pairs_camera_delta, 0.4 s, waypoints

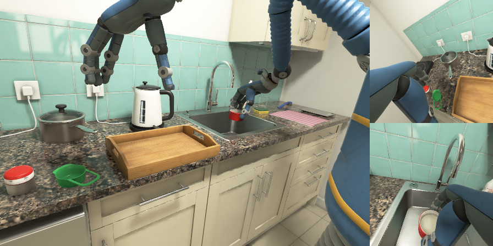R 302 -60 1161, -39 90 20, -31 -33 89, 79, tips 26 22 198, 37 127 200, 7 126 200, -22 120 194. L -132 -114 526, -7 95 32, 98 12 -16, 154, tips 26 17 196, 37 -167 199, 7 -168 200, -22 -169 194. Camera 380, 7 -94 -32

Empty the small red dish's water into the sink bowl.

R: position x=-1 y=-1 z=-1 rotation rx=+1.5 ry=+2.0 rz=-7.0 grip=-15 thumb thumb_x=+2 thumb_y=+32 thumb_z=-5 index index_x=-1 index_y=-20 index_z=-2 middle middle_x=+0 middle_y=-13 middle_z=-2 ring ring_x=+0 ring_y=+0 ring_z=+0 | L: position x=+1 y=-1 z=+1 rotation rx=+0.0 ry=+0.0 rz=+0.1
